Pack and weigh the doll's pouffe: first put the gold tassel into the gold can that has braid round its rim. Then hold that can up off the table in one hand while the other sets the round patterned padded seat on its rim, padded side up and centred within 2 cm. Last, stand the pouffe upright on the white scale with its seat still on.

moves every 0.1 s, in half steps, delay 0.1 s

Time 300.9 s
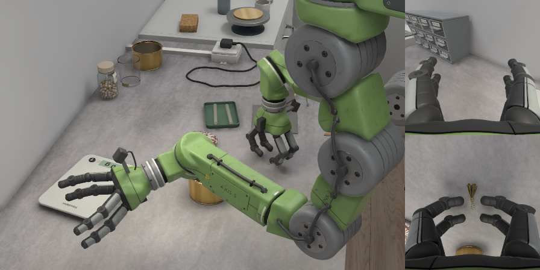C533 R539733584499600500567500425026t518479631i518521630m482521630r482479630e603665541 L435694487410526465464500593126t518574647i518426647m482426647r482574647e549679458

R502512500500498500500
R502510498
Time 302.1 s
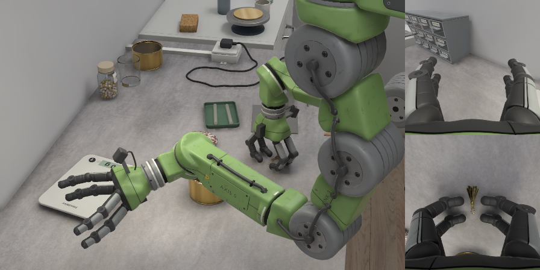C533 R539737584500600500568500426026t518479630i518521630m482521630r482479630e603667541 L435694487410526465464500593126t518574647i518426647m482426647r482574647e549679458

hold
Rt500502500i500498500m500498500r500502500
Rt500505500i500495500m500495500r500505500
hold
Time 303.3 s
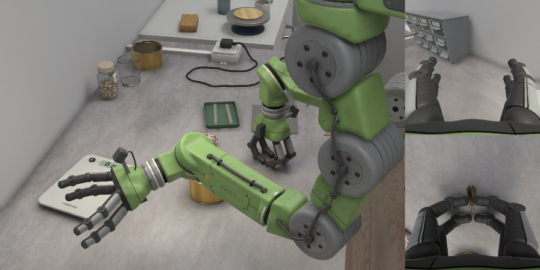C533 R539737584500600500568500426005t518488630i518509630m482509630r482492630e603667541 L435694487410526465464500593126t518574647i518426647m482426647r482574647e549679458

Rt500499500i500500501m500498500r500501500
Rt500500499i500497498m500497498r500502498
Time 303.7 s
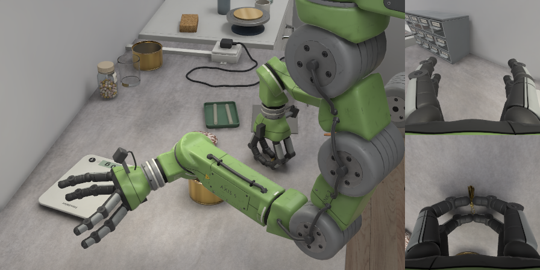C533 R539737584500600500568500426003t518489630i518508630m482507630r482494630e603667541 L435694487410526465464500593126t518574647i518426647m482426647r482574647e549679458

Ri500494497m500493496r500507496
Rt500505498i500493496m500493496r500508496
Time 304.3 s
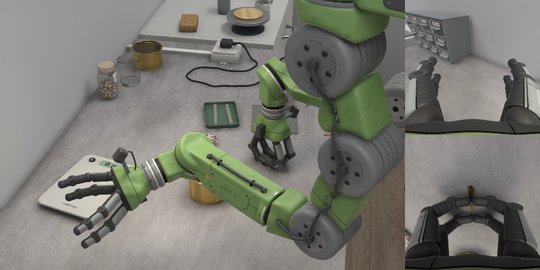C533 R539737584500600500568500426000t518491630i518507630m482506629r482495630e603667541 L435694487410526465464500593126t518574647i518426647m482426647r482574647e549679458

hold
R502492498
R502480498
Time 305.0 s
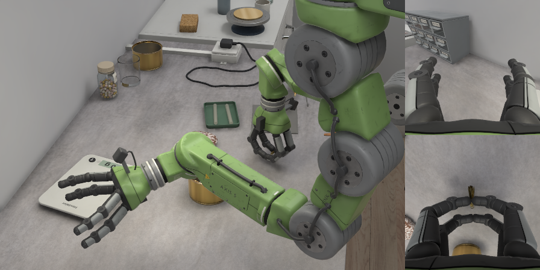C533 R538729583500600500571500429000t518491630i518507630m482507630r482495630e603664541 L435694487410526465464500593126t518574647i518426647m482426647r482574647e549679458

R447420458500464500500t500503498i500495497m500495497r500505497
R432438446500464500500m500494497
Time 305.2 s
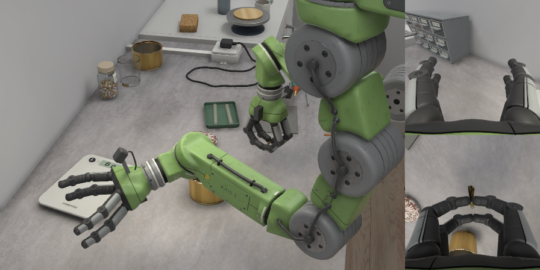C533 R535720581500600500578500437001t518490630i518507630m482507630r482495630e602661542 L435694487410526465464500593126t518574647i518426647m482426647r482574647e549679458

R420464437500464500500m500495497
R416484433500464500500
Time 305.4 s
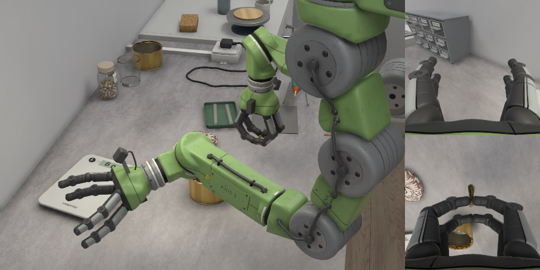C533 R528713575500600500585501448001t518490630i518507630m482507630r482495630e598659543 L435694487410526465463500593126t518574647i518426647m482426647r482574647e549679458

R414496429498464500500t500504498i500494497m500494497r500506497
R414498431498466500500i500493496m500493496r500507496
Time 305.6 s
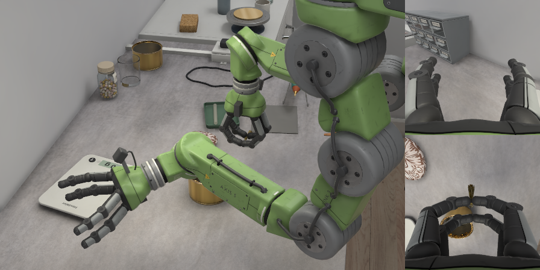C533 R521711570500600501590500456001t518490630i518507630m482506630r482495630e592658543 L435694487410526465463500593126t518574647i518426647m482426647r482574647e549679458

R422506436500468502500t500505497
R434516446500472502500
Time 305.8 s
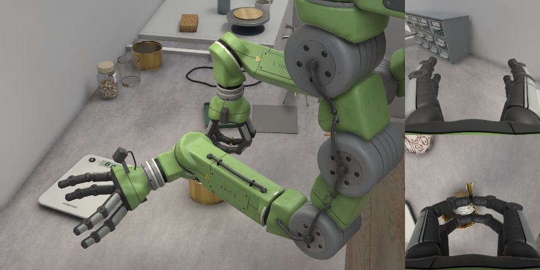C533 R510711561501600500596499471000t518491630i518507630m482506630r482495630e584657544 L435694487410526465464500593126t518574647i518426647m482426647r482574647e549679458

R457528463498480502500
R477534483
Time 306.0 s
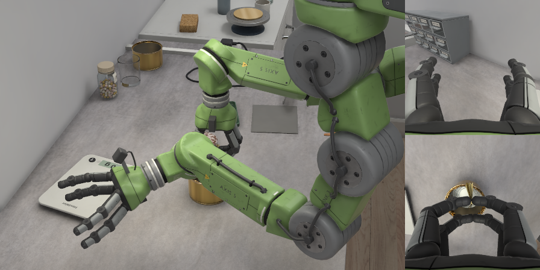C533 R503713555501600501598499482000t518491630i518507630m482506630r482495630e578656543 L435694487410526465464500593126t518574647i518426647m482426647r482574647e549679458

R494524496
R500510500500500502500
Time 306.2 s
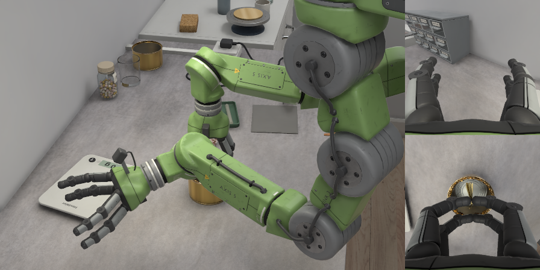C533 R500716553501600500599499486000t518491630i518507630m482506630r482495630e576657543 L435694487410526465464500593126t518574647i518426647m482426647r482574647e549679458

hold
hold
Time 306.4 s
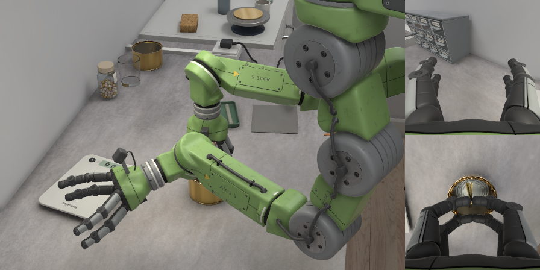C533 R499717553500600500599500486000t518491630i518507630m482506630r482495630e576658542 L435694487410526465464500593126t518574647i518426647m482426647r482574647e549679458

R502498500
hold
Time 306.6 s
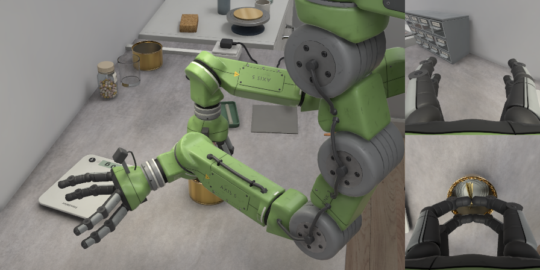C533 R499717553500600500599500486000t518491630i518507630m482506630r482495630e576658542 L435694487410526465464500593126t518574647i518426647m482426647r482574647e549679458

hold
R504498500
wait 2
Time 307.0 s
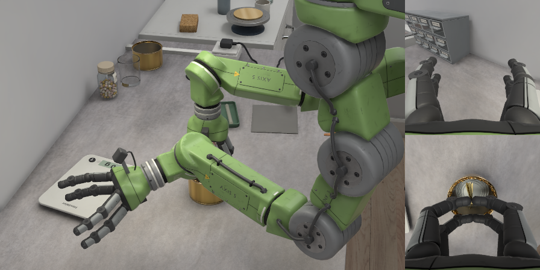C533 R499717553500600500599500486000t518491630i518507630m482506630r482495630e576658542 L435694487410526465464500593126t518574647i518426647m482426647r482574647e549679458

R502498500
hold
R502502500
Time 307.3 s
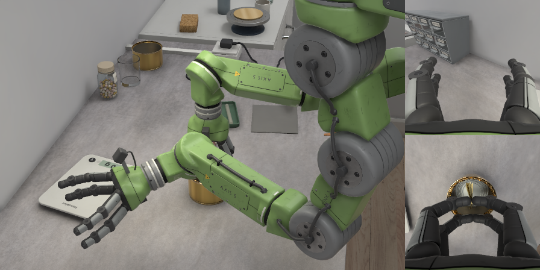C533 R500717553500600500599500486000t518491630i518507630m482506630r482495630e576658542 L435694487410526465464500593126t518574647i518426647m482426647r482574647e549679458

R500506500
R500512500
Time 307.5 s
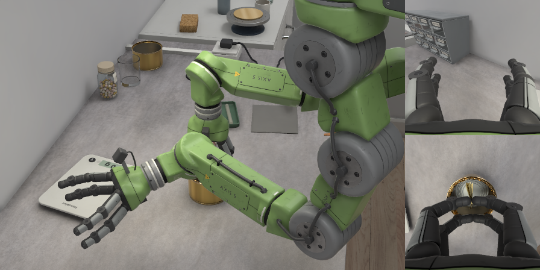C533 R500718553500600500599500486000t518491630i518507630m482506630r482495630e576658542 L435694487410526465464500593126t518574647i518426647m482426647r482574647e549679458

R500520500
R502522500
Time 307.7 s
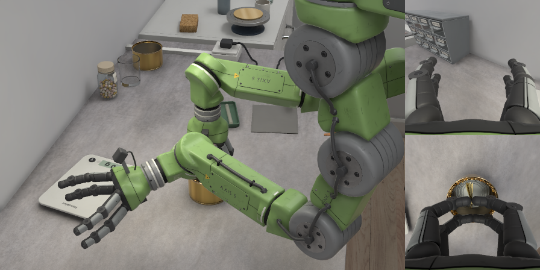C533 R499719553500600500599500486000t518491630i518507630m482506630r482495630e576658542 L435694487410526465464500593126t518574647i518426647m482426647r482574647e549679458

R502518500
R502510500
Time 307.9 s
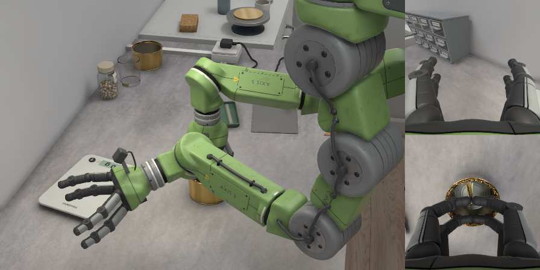C533 R499722553500600500599500486000t518491630i518507630m482506630r482495630e576659543 L435694487410526465464500593126t518574647i518426647m482426647r482574647e549679458

hold
hold
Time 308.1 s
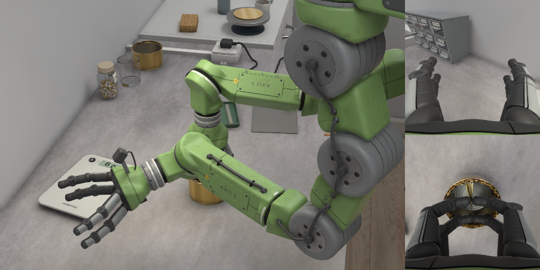C533 R499723553500600500599500486000t518491630i518507630m482506630r482495630e576660543 L435694487410526465464500593126t518574647i518426647m482426647r482574647e549679458

hold
R502494500t500502499i500496498m500496498r500504498 L514500512500504500500
R502488500t500499500i500499500m500499500r500501500 L529502525500510500500
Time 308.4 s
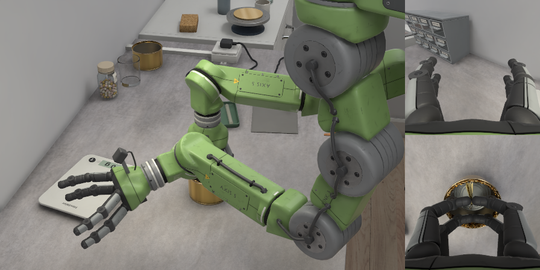C533 R499723553500600500599500486000t518491630i518507630m482506630r482495630e576660543 L435694487410526465464500593126t518574647i518426647m482426647r482574647e549679458

R502478500i500501500m500501500r500499500 L545506541500516500500
R504468500t500498500i500502500m500502500r500498500 L556508554500520500500
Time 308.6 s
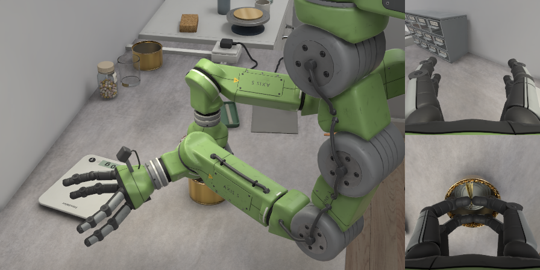C533 R499722553500600500599500486000t518490630i518507630m482507630r482494630e576659543 L437695490409526468467500594126t518574647i518426647m482426647r482574647e551679457

R502454506500498500500t500498500i500503500m500502500r500498500 L568510564500526500500
R499444518500496500500t500495500i500506500m500506500r500493500 L574514570500528500500
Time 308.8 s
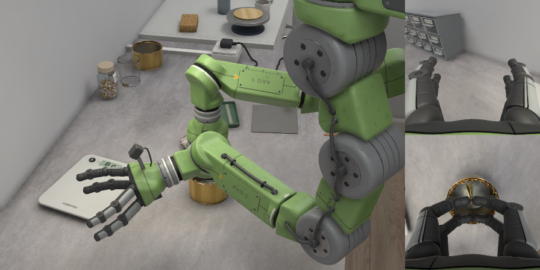C533 R499719553500600500599500486002t518489630i518507630m482508631r482493631e576658543 L443695495407526474473500596126t518574647i518426647m482426647r482574647e552679454

R495446546500490500500t500497500i500506500r500493500e486466516 L578514574500528500500e505500478
R494460576500484500500 L576514574500528500500e495500470
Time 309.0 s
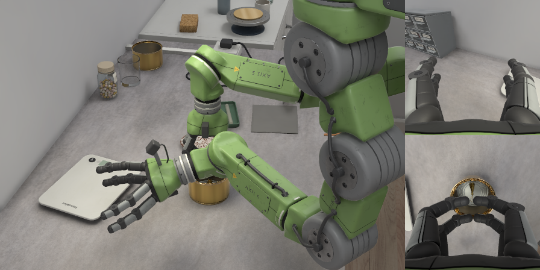C533 R499713555500600500599500487007t518487630i518510630m482510631r482491631e575656543 L450697503405526484483500599126t518574647i518426647m482426647r482574647e554678450

R491478594500480500500m500502500 L576514576500530500500e491498474
R491490598500480500500 L576514576500530500500e487498480
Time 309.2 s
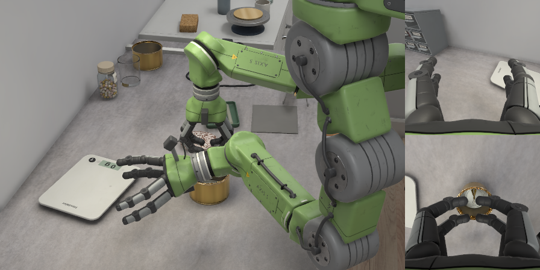C533 R498708562500600500600500492012t518485630i518513630m482513631r482487631e573652546 L458698511404526493493500600126t518574647i518426647m482426647r482574647e553679447

R491496600500480500500 L578512574500530500500e482498487
R491498598502480500500 L576514574500530500500
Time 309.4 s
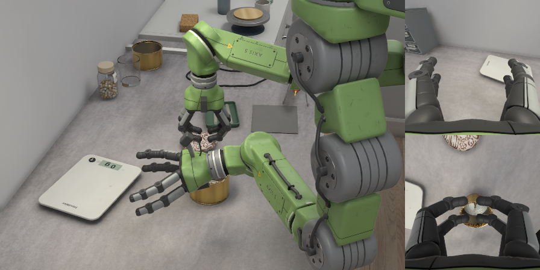C533 R497708573500600500600500500013t518485630i518514630m482514631r482486631e571650550 L466700519404526503503500600126t518574647i518426647m482426647r482574647e552678445

R491500598502480500500 L576514574500530500500
R491504596502480502500 L576512574500530500500
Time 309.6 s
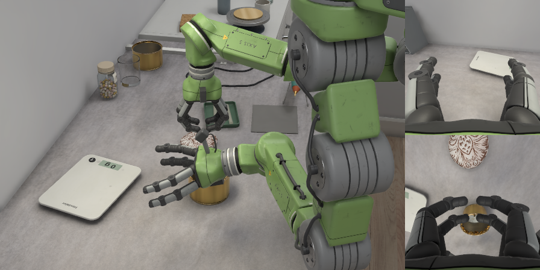C533 R496707583500600499600500507013t518485630i518514630m482514631r482486631e567648554 L474701527404526513514500599126t518574647i518426647m482426647r482574647e550678444

R491516594502480502500 L576514574500530500500
R491534586502480502500 L576514574500528500500
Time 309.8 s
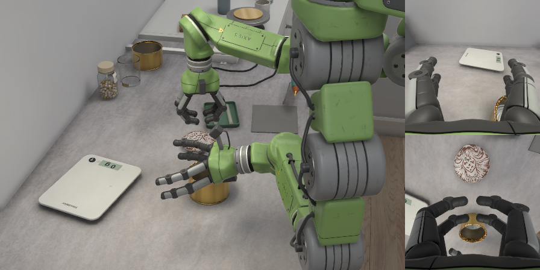C533 R495708593500600499599500514013t518485630i518514630m482514631r482486631e564646560 L482703535406526523524500597126t518574647i518426647m482426647r482574647e548678444

R494552562502480500500 L570516570500526500500
R497564538502482500500 L562518562500526498500
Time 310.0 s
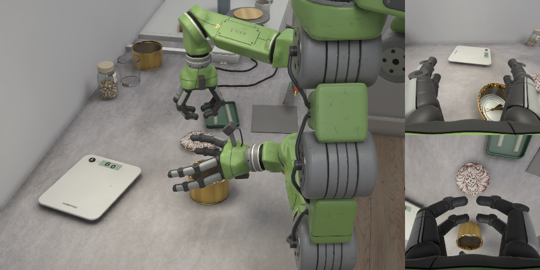C533 R494711603500600499598500522013t518485630i518514630m482514631r482486631e561645565 L489704543409526532533500594126t518574647i518426647m482426647r482574647e546679446

R500558516502488502500 L545524543500520498500
R500544502502492502500 L527526525500514500500
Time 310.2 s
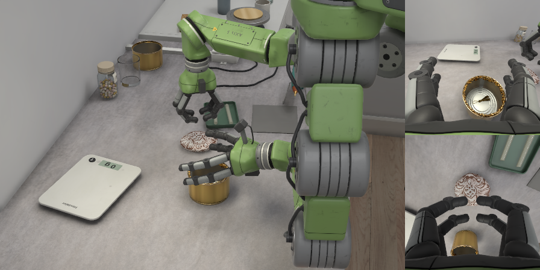C533 R493718607501600500596499528013t518485630i518514630m482514631r482486631e559645568 L496706550412526540541501591126t518574647i518426647m482426647r482574647e545679449

R500524496500494502500 L514516512502508500500
hold
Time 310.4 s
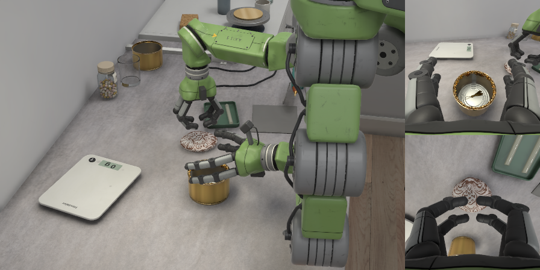C533 R493723608500600500595500531013t518485630i518514630m482514631r482486631e558647568 L499709553414526544546501589126t518574647i518426647m482426647r482574647e545680450

hold
hold
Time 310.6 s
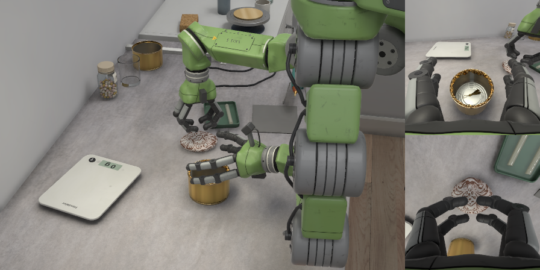C533 R493724608500600499594500533013t518485630i518514630m482514631r482486631e558647569 L500710554415526545547500588126t518574647i518426647m482426647r482574647e545680450

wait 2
R500498496
hold
